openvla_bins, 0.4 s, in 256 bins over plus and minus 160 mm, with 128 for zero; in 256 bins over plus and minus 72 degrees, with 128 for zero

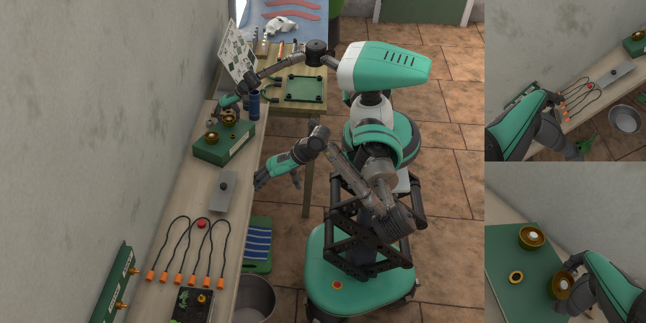R -62 -183 2055, 1 74 67, -100 -5 8, 53, tips 14 8 124, 24 75 125, 7 76 125, -10 43 56, -22 42 51. L 106 67 1401, 2 75 66, 99 8 -13, 96, tips 15 12 123, 21 -106 124, 4 -106 125, -13 -107 122, -28 -104 102. Base. Camera 1316, -2 -75 -66

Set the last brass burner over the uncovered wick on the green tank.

129 126 130 129 184 178 100 128 128 128 128 128 128 128 128 128 128 128 128 128 128 128 128 128 128 128 128 128 255 128 128 128 128 128 128 128 128 128 128 128 128 128 128 128 128 128 128
